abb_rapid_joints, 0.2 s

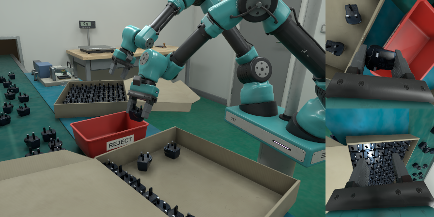R joints 8 26 106 -45 25 111, 662 -420 216, 41 -6 -91, 91 8 41, 50. L joints -32 55 96 -65 49 -60, 688 -65 150, 40 27 -87, 62 -78 5, 52. Camera 960 710 464, -40 -85 -34, -91 42 3
T_ROB_R: MoveAbsJ [8.3,26.3,106.3,-45.1,25.2,111.3], vmax, fine, tool0;
T_ROB_R: g_MoveTo 50.3;
T_ROB_L: MoveAbsJ [-32.0,54.5,95.7,-64.9,48.8,-60.3], vmax, fine, tool0;
T_ROB_L: g_MoveTo 51.5;

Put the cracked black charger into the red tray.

T_ROB_R: MoveAbsJ [8.3,26.3,106.3,-45.0,25.2,111.3], vmax, fine, tool0;
T_ROB_L: MoveAbsJ [-33.0,59.2,88.9,-67.2,45.6,-67.9], vmax, fine, tool0;
T_ROB_L: g_MoveTo 41.6;
